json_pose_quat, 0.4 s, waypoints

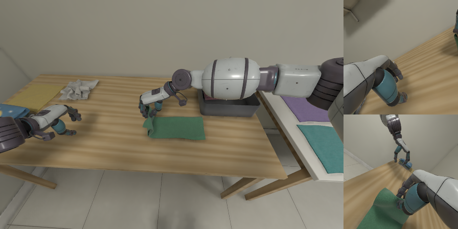R 644 116 905, 0 25 -97, -2 97 25, 1, tips 21 45 152, 32 68 154, 6 65 155. L 561 437 927, 26 0 -97, -96 -9 -26, 44, tips 21 -26 153, 30 -90 155, 6 -91 154. Base. Head 0 49. Camera 212 0 1394, 66 0 -75, 0 -100 0
{"right": {"position": [0.644, 0.116, 0.905], "rotation": [0.003, -0.010, 0.992, 0.127], "gripper": 0.001, "thumb": [0.021, 0.045, 0.152], "index": [0.032, 0.068, 0.154], "middle": [0.006, 0.065, 0.155]}, "left": {"position": [0.561, 0.437, 0.927], "rotation": [0.090, -0.731, 0.669, -0.096], "gripper": 0.044, "thumb": [0.021, -0.026, 0.153], "index": [0.030, -0.090, 0.155], "middle": [0.006, -0.091, 0.154]}, "base": [0.000, 0.000, 0.000], "head": [-0.001, 0.851]}

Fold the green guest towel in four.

{"right": {"position": [0.645, 0.079, 0.938], "rotation": [0.001, -0.010, 0.992, 0.130], "gripper": 0.000, "thumb": [0.024, 0.071, 0.142], "index": [0.030, 0.052, 0.147], "middle": [0.007, 0.053, 0.149]}, "left": {"position": [0.561, 0.436, 0.927], "rotation": [0.092, -0.729, 0.672, -0.097], "middle": [0.006, -0.090, 0.154]}}
